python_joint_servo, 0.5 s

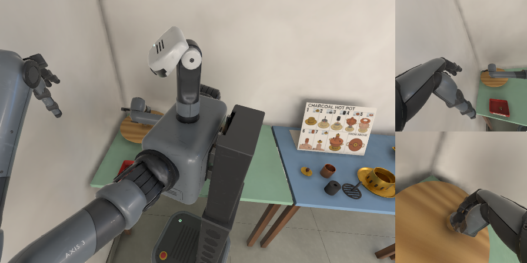R joints 7 27 -16 101 -9 -98 86, 520 -376 851, 0 -1 -100, 33 -94 1, 26, tips 16 26 123, 25 68 124, 6 68 124, -14 43 56. L joints 37 96 26 129 131 -76 32, 362 150 1380, 0 -33 -94, -77 61 -21, 96, tips 17 13 122, 29 -106 123, 6 -107 125, -18 -107 121. Torso joints 695. Base. Camera -133 415 1678, 25 -69 -68, -92 -38 5
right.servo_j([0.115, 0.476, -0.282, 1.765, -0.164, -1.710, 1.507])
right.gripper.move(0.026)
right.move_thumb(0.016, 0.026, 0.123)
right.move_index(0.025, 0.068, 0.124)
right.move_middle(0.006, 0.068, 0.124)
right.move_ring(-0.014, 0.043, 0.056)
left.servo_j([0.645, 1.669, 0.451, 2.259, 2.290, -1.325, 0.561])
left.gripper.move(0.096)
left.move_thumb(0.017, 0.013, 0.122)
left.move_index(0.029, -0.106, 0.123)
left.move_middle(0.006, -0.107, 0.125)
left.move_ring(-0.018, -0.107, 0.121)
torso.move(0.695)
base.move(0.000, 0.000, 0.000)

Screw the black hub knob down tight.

right.servo_j([0.026, 0.581, -0.277, 1.863, -0.055, -1.519, 1.292])
right.gripper.move(0.033)
right.move_thumb(0.017, 0.021, 0.124)
right.move_index(0.026, 0.073, 0.125)
right.move_middle(0.006, 0.073, 0.124)
right.move_ring(-0.014, 0.042, 0.056)
left.servo_j([0.649, 1.673, 0.450, 2.260, 2.293, -1.323, 0.563])
